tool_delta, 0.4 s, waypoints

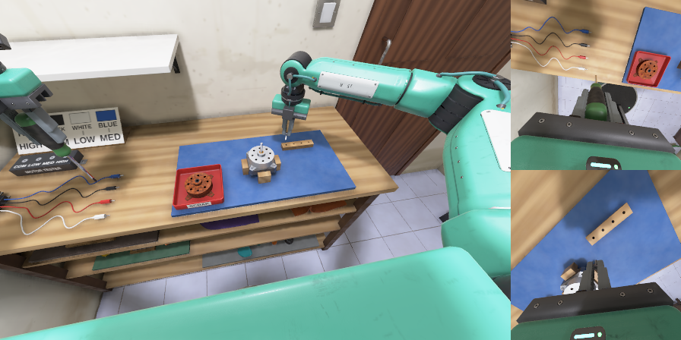R 112 420 529, 1 100 1, 94 -1 -33, 8. L -418 247 293, 0 100 0, 99 0 16, 29. Base. Head -10 50. Camera 549, 0 77 64, 100 0 0

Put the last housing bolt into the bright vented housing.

R455456501500500531492 L500500500500500500471 B500500500
